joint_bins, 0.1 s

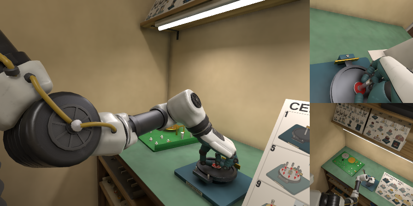R joints 18 22 70 -13 -69 77, 495 -497 43, 14 4 -99, 26 -97 0, 12, tips 17 27 107, 17 64 109, 6 44 68, -10 41 60, -21 40 54. Torso joints 426. Base. Camera -13 -530 323, 88 43 -19, 44 -90 4

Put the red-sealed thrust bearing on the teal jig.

128 128 126 127 129 128 0 128 128 128 128 128 128 128 128 127 128 128 128 128 128 128 128 128 128 128
